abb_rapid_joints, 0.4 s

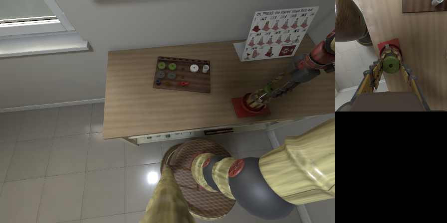R joints 28 -2 23 97 1 63 -125, 472 -228 229, 0 1 -100, 99 12 0, 55. Torso joints 174. Base. Camera 30 202 779, 35 8 -93, 23 -97 0
MoveAbsJ [27.7,-2.4,23.2,96.7,0.5,62.6,-125.1], vmax, fine, tool0;
g_MoveTo 55.1;
Set_torso [173.7];
Set_base [0.0,0.0,0.0];

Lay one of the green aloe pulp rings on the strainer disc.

MoveAbsJ [27.6,-2.3,23.6,97.0,0.5,61.8,-125.0], vmax, fine, tool0;
g_MoveTo 52.5;
Set_base [0.0,0.1,0.0];
